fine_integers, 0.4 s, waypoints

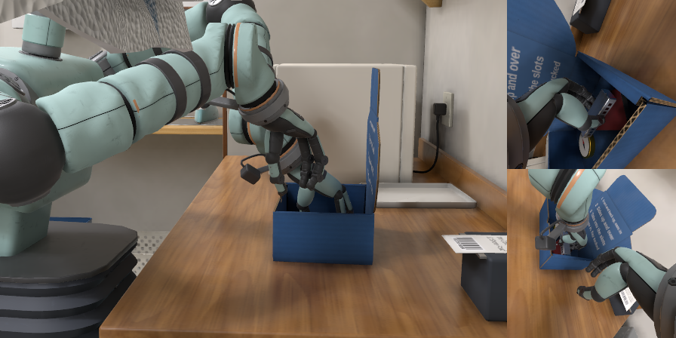R 499 -180 132, 6 6 -100, 71 70 8, 29, tips 13 18 104, 18 60 105, 4 60 105. L 538 -36 35, 3 31 -95, -100 9 0, 22, tips 13 -22 104, 18 -56 105, 3 -56 105. Base. Camera 546 -1027 298, -12 98 -17, 99 12 0
49936,-17970,13194,11949,28679,1221,2933,1283,1837,10385,1826,6011,10514,355,6049,10490,53765,-3581,3522,-19507,21386,3043,2174,1293,-2194,10444,1787,-5609,10538,308,-5646,10520,0,0,0

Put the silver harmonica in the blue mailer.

49934,-17960,13191,11949,28682,1207,2945,1298,1829,10387,1823,6016,10512,437,6107,10451,53746,-3583,3566,-19500,21388,3049,2080,1289,-2171,10450,1822,-5656,10534,305,-5740,10519,-14,-11,0
